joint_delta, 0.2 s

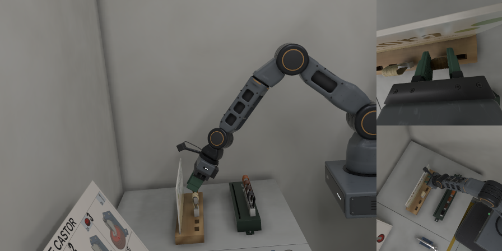R joints -1 41 100 24 5 153, 637 19 90, 56 5 -82, 8 -100 0, 30. Torso joints 559. Camera 451 1373 602, 13 -97 -22, -99 -11 -10

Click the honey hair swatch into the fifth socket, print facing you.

R501485502484513511470
